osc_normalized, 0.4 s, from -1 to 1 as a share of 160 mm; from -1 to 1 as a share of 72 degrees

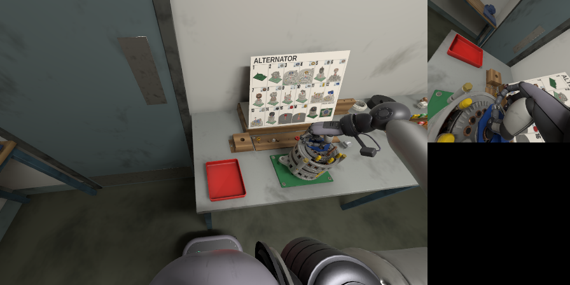R 401 -376 165, 0 0 -100, 60 80 0, 3, tips 15 27 90, 19 49 91, 5 36 60, -8 34 53. Base. Head -6 54. Camera 123 -11 613, 58 -5 -81, -10 -100 0

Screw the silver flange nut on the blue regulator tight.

[-0.002, -0.002, 0.003, 0.001, 0.001, -0.386, 1.00, -0.003, -0.028, 0.018, -0.010, 0.028, 0.020, 0.000, 0.001, -0.017, 0.000, 0.002, -0.016, 0.000, 0.000, 0.000, 0.000, 0.000]
